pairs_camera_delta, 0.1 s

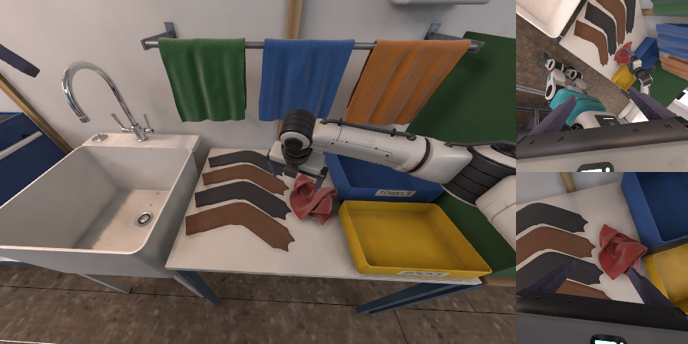R 121 27 564, 17 42 89, 88 33 -33, 128. L -286 -56 166, 63 53 57, 54 -82 16, 128. Base. Head 0 45. Camera 1360, 0 -71 -71

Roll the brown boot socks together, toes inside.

L: position x=+24 y=-3 z=+9 rotation rx=-10.8 ry=+1.6 rz=-17.2 | base forward=+0 left=+0 turn_left=+0.0 | head pan=+0.1 tilt=+0.0
